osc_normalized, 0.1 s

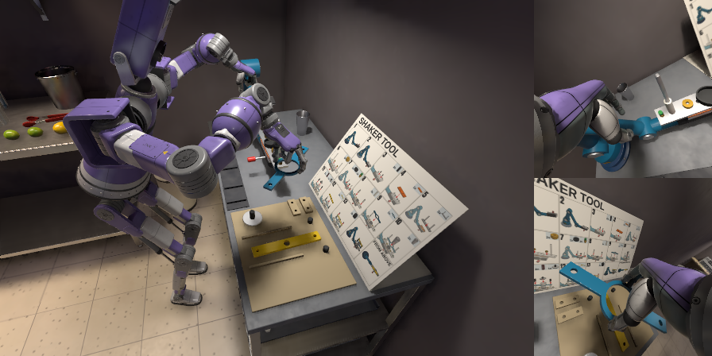R 553 -170 275, 2 -2 -100, 83 -56 3, 77, tips 14 1 125, 23 94 127, 6 94 125, -10 43 55. L 404 302 308, 0 0 -100, -91 -41 0, 20, tips 15 -23 124, 15 -71 126, 6 -43 74, -10 -41 66. Base. Camera 490 -841 796, 0 76 -65, 100 0 -1

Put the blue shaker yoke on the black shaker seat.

[-0.012, 0.125, 0.087, -0.004, 0.011, 0.093, -0.31, 0.000, 0.000, 0.000, 0.000, 0.000, 0.000, 0.000, 0.000, 0.000, 0.000, 0.000, 0.000, 0.000, 0.000, 0.000, 0.000, 0.000, 0.000, 0.59, 0.000, 0.000, 0.000, 0.000, 0.000, 0.000, 0.000, 0.000, 0.000, 0.000, 0.000, 0.000, 0.000, 0.000, 0.000]
